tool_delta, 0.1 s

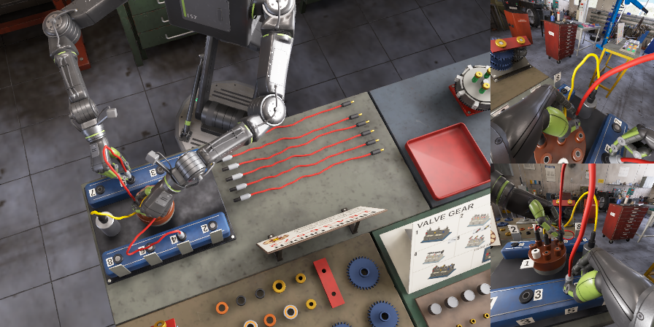R -365 1353 549, 56 80 -21, -15 -14 -98, 4, tips 15 33 124, 16 60 126, 7 45 62, -10 43 55, -22 42 51. L -309 1297 437, -64 73 23, 28 -5 96, 2, tips 15 -35 124, 16 -58 126, 7 -45 63, -10 -43 56, -22 -42 51. Base. Camera 1458, 0 92 40, 100 0 0

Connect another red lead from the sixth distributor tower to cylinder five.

R499500502500500500496t501511497i502489496m500500500r500500500l501499501 L496501504499500499498t503476490i504523490m500500501r500500500l500500500 B500500500
